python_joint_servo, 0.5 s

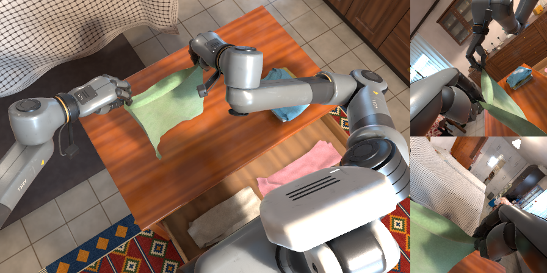R joints 35 50 -37 137 21 -96 65, 529 -125 1100, 22 -1 -97, 97 -3 22, 0, tips 15 48 120, 24 56 125, 6 54 124, -13 50 121. L joints 105 79 -124 108 10 38 69, 535 92 1101, 11 -41 -91, -10 90 -42, 0, tips 13 -49 120, 24 -53 124, 6 -59 125, -13 -50 121. Torso joints 694. Base. Camera 110 117 1834, 31 -18 -93, -53 -85 -1
right.servo_j([0.608, 0.872, -0.650, 2.396, 0.365, -1.673, 1.139])
right.gripper.move(0.000)
right.move_thumb(0.015, 0.048, 0.120)
right.move_index(0.024, 0.056, 0.125)
right.move_middle(0.006, 0.054, 0.124)
right.move_ring(-0.013, 0.050, 0.121)
left.servo_j([1.831, 1.384, -2.159, 1.879, 0.174, 0.659, 1.197])
left.gripper.move(0.000)
left.move_thumb(0.013, -0.049, 0.120)
left.move_index(0.024, -0.053, 0.124)
left.move_middle(0.006, -0.059, 0.125)
left.move_ring(-0.013, -0.050, 0.121)
torso.move(0.694)
base.move(0.000, 0.000, 0.000)

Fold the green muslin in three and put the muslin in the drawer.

right.servo_j([0.602, 0.875, -0.654, 2.408, 0.363, -1.683, 1.139])
right.move_thumb(0.020, 0.070, 0.108)
right.move_index(0.022, 0.037, 0.116)
right.move_middle(0.006, 0.046, 0.120)
left.servo_j([1.795, 1.291, -2.138, 1.726, 0.135, 0.908, 1.102])
left.move_thumb(0.021, -0.070, 0.108)
left.move_index(0.022, -0.037, 0.116)
left.move_middle(0.006, -0.047, 0.120)
